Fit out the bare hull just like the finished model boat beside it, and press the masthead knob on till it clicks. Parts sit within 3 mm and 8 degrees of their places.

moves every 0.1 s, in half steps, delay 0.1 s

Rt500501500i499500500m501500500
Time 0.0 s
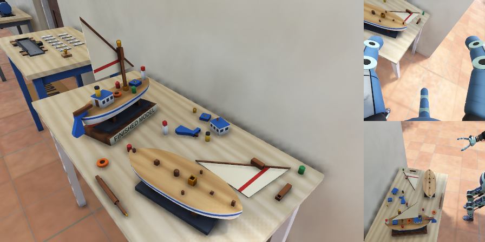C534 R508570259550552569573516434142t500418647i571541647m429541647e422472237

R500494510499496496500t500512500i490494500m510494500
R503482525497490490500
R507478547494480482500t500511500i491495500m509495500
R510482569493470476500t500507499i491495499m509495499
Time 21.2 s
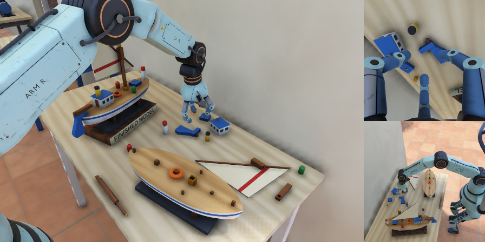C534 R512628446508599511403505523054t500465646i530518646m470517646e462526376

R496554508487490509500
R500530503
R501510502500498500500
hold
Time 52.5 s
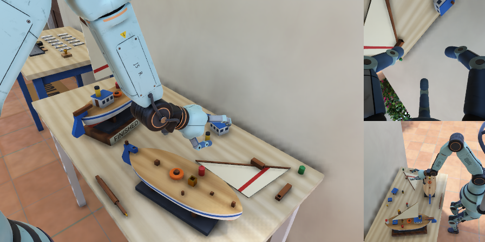C534 R524609403564556553525420554080t500452646i541524646m458524646e457494348

R518500553469468478500
R518504549476474483500
R512502531486486490500
hold
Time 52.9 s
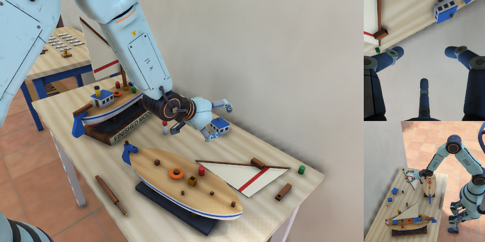C534 R528609414561557555497432573080t500452646i541524646m458524646e458497351

hold
R499500498
hold
hold
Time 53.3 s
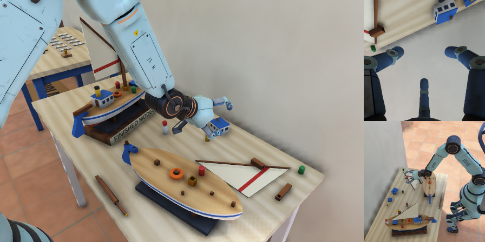C534 R528609415561557555495434575080t500452646i541524646m458524646e458497352

B505502500
B516506500
B531511500
B542515500
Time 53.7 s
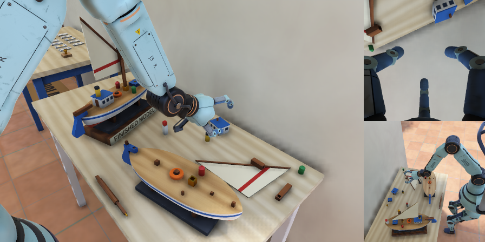C534 R530609419561557555495433574080t500452646i541524646m458524646e460497354

B544516501
B538514501
B525509500
hold
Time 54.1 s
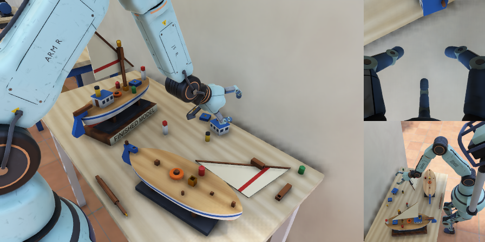C534 R540610437561557555495434575080t500452646i541524646m458524646e469497371

hold
hold
hold
hold
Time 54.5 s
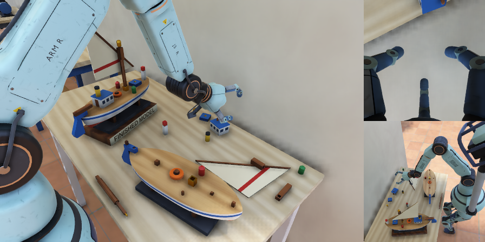C534 R539609436561557555495434575080t500452646i541524646m458524646e470497373

hold
hold
R497492517491492501500
R495488538479484505500
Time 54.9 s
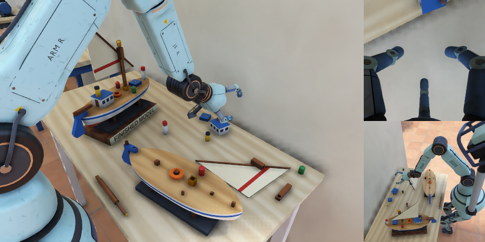C534 R540609437560558555495434575080t500452646i541524646m458524646e470497373

R495492548470478509500
R494502551462474512500
R495512545457472516500
R498522538457472519500
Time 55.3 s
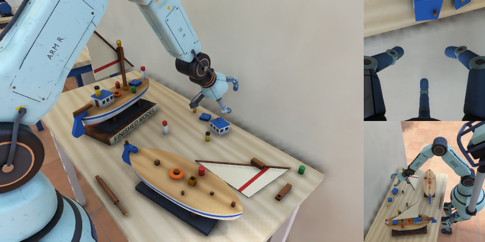C534 R538609447547574548484453587080t500452646i541524646m458524646e468497374

R498528531457472519500
R497534527458470520500
R498538518459470522500
R500542514460470524500
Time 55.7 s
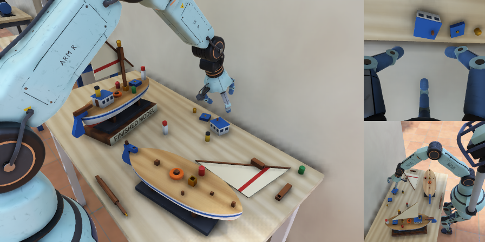C534 R537616453526592529469479593080t500452646i541524646m458524646e472505381

R501548512461472525500
R501552509464472526500
R502552506472478520500
R501548504482484513500
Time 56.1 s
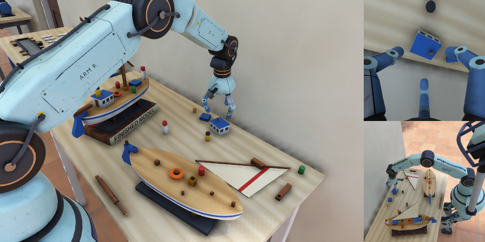C534 R537627454505600506452497588080t500452646i541524646m458524646e480524391

R501530502492492506500
R500510500
hold
hold
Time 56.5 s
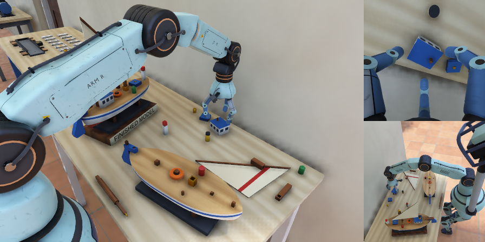C534 R537632454500600500448500585080t500452646i541524646m458524646e483536395

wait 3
R500500497
hold
R500500500
hold
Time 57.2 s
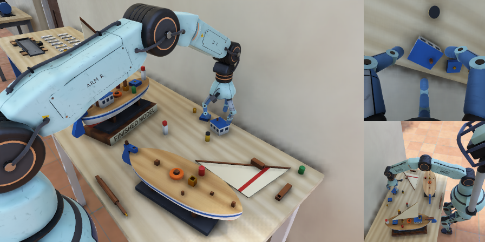C534 R537632454500600500448500585080t500452646i541524646m458524646e483535395

hold
R502524499t500505500i496498500m504498500
R504548499500502500500
R504558499t500505500i496498500m504498500
R503552500t500503500i495497500m505497500
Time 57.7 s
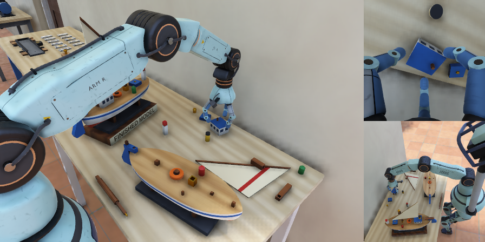C534 R538639454500600500449500586073t500456646i539522646m461522647e483538395

R500534500t500512498i485491497m515491497
R500516500t500505499i494497499m506497499
R500504500t500498500i502501500m498501500
Ri506505501m494505501
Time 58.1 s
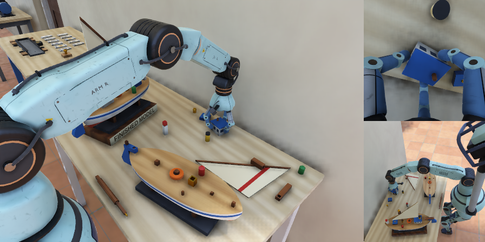C534 R538645454500600500449500586056t500464645i532517645m468517646e484544396

Ri506505501
Ri502502501m498502501
Rt500509500i493496500m507496500
Rt500510500
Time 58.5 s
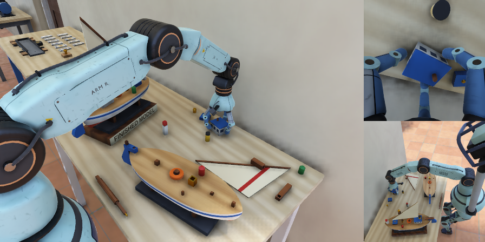C534 R538645454500600500449500586069t500458646i537522647m463522647e484543396

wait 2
Rt500503500i495497500m505497500
Rt500505501i493496500m508496500
Rt500506501i491494500m510494499
Rt500507500i490494499m511494498
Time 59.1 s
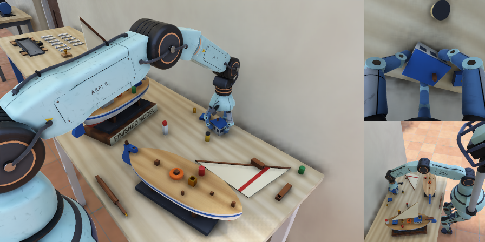C534 R538645454500600500449500586054t500467648i531518647m469518648e484543396

Rt500507498i488493497m512493496
Rt500508496i488494495m512494495
hold
hold
hold
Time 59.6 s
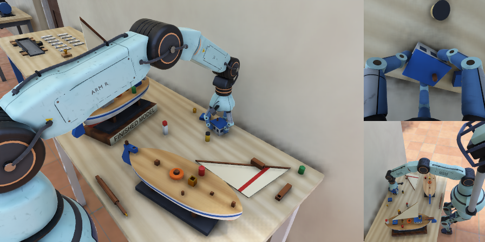C534 R538645454500600500449500586052t500468647i531517647m469517647e484543396

R500478500502500499500
R499454498505498497500
R495430493512496489500
R488420487520494480500
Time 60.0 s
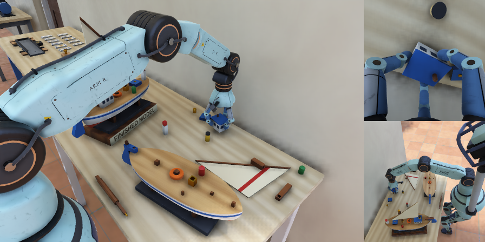C534 R538639454502600503448499585052t500468647i531517647m469517647e484539395

R481418477527494476500
R475424469527492473500
R470432458528490470500
R461438449528490470500
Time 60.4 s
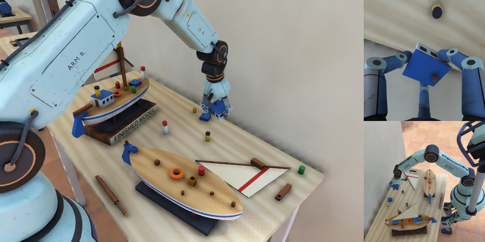C534 R534621449521595523442493581052t500468647i531517647m470517647e475512385

R452444436525490470500
R446450428521490470500
R441458421517490473500
R438466417511490477500
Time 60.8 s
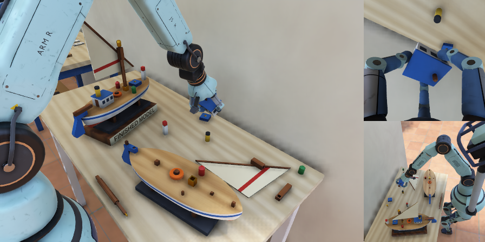C534 R524609436538582542434492575052t500468647i531517647m470517647e463492371

R434474412502490482500
R434480412495488489500
R434484412486488498500
R434490412479490505500
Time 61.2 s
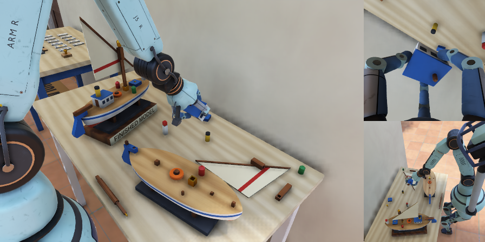C534 R510603417544577546428500569052t500468647i531517647m470517647e452481358

R436496413474492511500
R436500413468492518500
R437506415464492528500
R441514417460492534500
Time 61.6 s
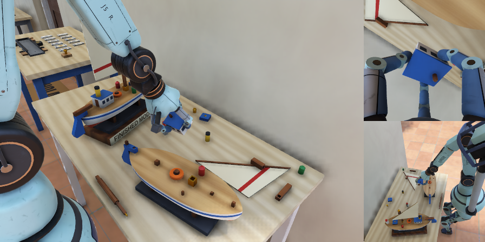C534 R495602398534588533423506564052t500468647i531517647m470517647e440474346

R448526427459494539500
R455538437460496541500
R471546459467498533500
R488546479477498524500
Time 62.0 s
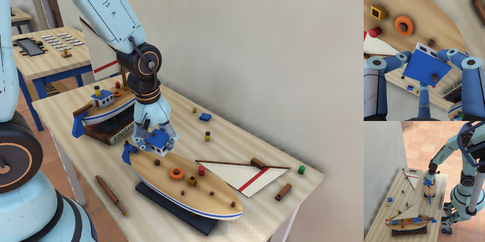C534 R484609383508599508419502559052t500468647i531517647m470517647e440474344

R495530493488500514500
hold
R500500500500500500500
hold
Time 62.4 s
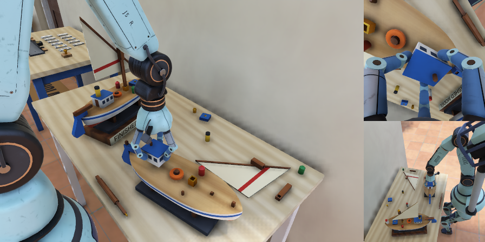C534 R482614381500600500419500559052t500468646i531517647m470517647e447477351

hold
R501506502
R501512504500502497500
R500512503
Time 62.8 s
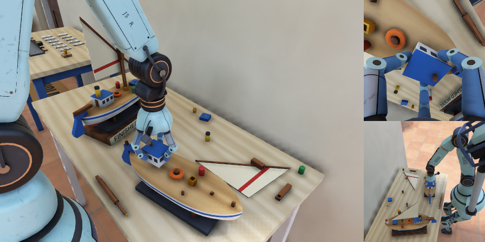C534 R483615381500600500419500559052t500468647i531517647m470517647e448477351

R498512501
R500512500
R500514500
R500516500
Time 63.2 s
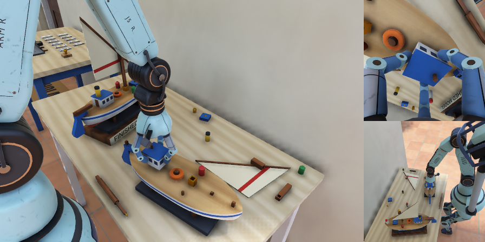C534 R483618381501600500420501560052t500468646i531517647m470517647e449478353

R500518500
R502514499
R502508499
R500504500
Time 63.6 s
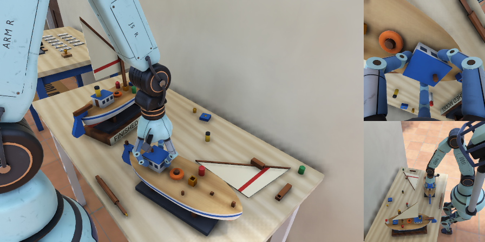C534 R483621381501600500420501560051t500469646i531517647m470517647e452480355

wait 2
R500500500t500499500i499500500m501500500
R500498500t500499500
R500496500i501500500m499500500
R500492500t500498500i502501500m498501500
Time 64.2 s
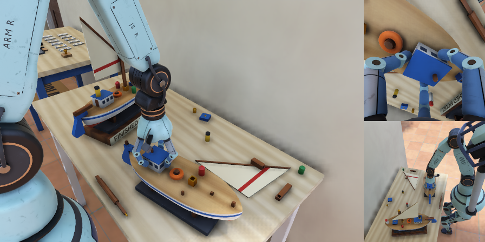C534 R483621381501600500420501560054t500467646i532517647m468518647e452480355

R500472500t500496500i504502500m496502500
R500452500t500487500i510507500m490507500
R499446498i508506500m493505500
R500450500i505504500
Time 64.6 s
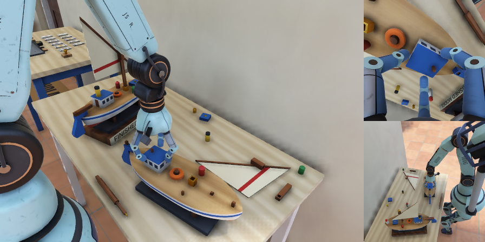C534 R483614381501600501420501560068t500460647i538520647m462521647e448478351

R500470500
Ri499500499
hold
hold
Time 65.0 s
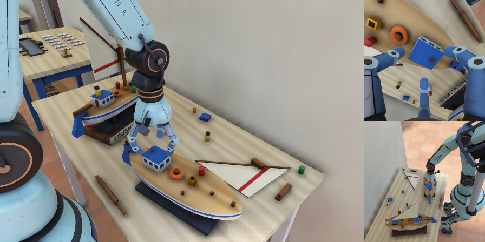C534 R482608381501600500420501560076t500454646i540523647m460523647e443475347

R512492516510500490500t500505500i496498500m505498500
R524486534520500480500
R532484548529500469500t500505500i496498500
R539484558536502462500t500505500i496498500m505497500
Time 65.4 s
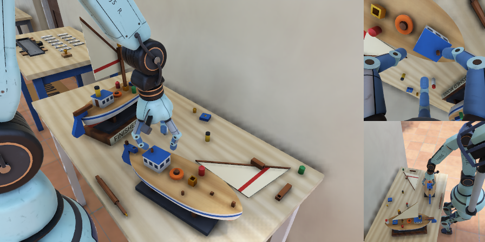C534 R486606386511599510420503560069t500458646i537521646m463522647e441475346

R544488565539504462500t500505500i496498500m504497500
R550490570542504465500t500501500i499499500m502499499
R554492579539504469500t500508498i489494498m511493497
R559494586536506474500t500501500i498499500m501499500
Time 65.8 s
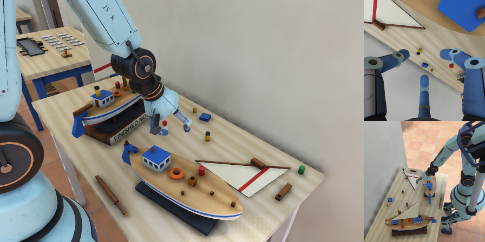C534 R497603401536586536423506563060t500462646i534519646m467519647e441475346

R561502589527508486500t500507499i492496498m508495498
R561510589516508498500t500497501i503502501m496502501
R561522589504508512500
R559532583491508521500
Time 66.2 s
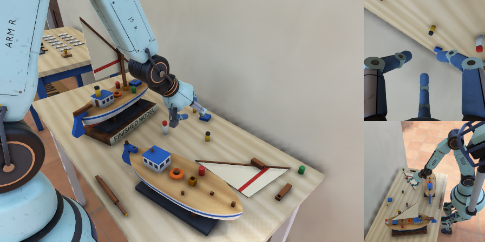C534 R511604421544577547427501568050t500466646i529517646m472516646e451480357

R551544572481506528500
R539552558473506531500
R530556542469506532500
R523560533466506534500
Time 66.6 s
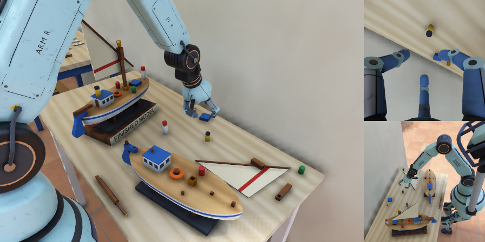C534 R520615435528591531431497572057t500463646i531518646m468518646e462491370

R517566524466506534500
R513572518464506533500
R507564510473504524500
R502552503483502514500
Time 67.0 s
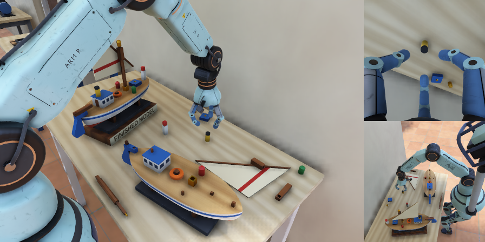C534 R523630439505600505435499576057t500463646i531518646m468518646e474509384

R500530500493500507500
R500510500497500502500
hold
hold
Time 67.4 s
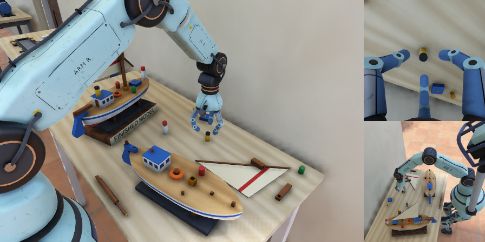C534 R523635438500600499435500576057t500463646i531518646m468518646e478518388

R502516499t500506500i495497500m505497500
R503532498t500512500i490494500m510494500
R502540499t500512500i490494500m510494500
R501536502t500512500i490494500m510494500
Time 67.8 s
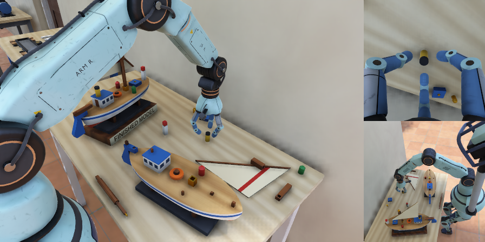C534 R524640438500600500435500576044t500471647i526515647m474515647e479520389

R501524502t500512500i490494500m510494500
R500512500t500512500i490494500m510494500
Rt500508500i492495500m508496500
Rt500504498i494496497m506497497
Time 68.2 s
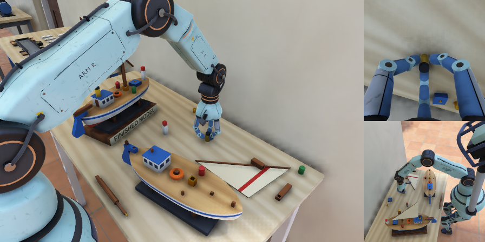C534 R524644438500600500435500576017t500485647i515509647m485508647e480523390

Rt500508496i489494494m511494494
Rt500513493i484491490m516491490
Rt500512494
hold
